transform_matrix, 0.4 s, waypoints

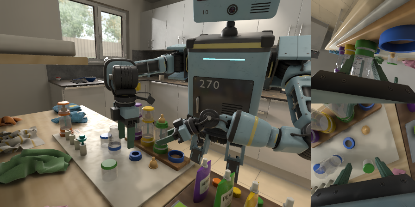R 524 -209 123, 0 1 -100, 46 89 1, 69. L 369 -157 75, 28 -81 -51, 94 33 0, 50. Base. Camera 907 128 380, -83 -49 -25, -51 86 3
right matrix: -0.887 0.462 0.001 0.524 0.462 0.887 0.005 -0.209 0.001 0.005 -1.000 0.123; gripper: 0.069
left matrix: -0.163 0.945 0.284 0.369 0.483 0.328 -0.812 -0.157 -0.860 0.005 -0.510 0.075; gripper: 0.050
base: 0.000 0.000 0.000

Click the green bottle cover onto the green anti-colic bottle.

right matrix: -0.962 0.272 0.009 0.579 0.272 0.962 0.003 -0.227 -0.008 0.005 -1.000 0.091
left matrix: -0.163 0.945 0.284 0.369 0.483 0.327 -0.813 -0.157 -0.861 0.005 -0.509 0.075; gripper: 0.040
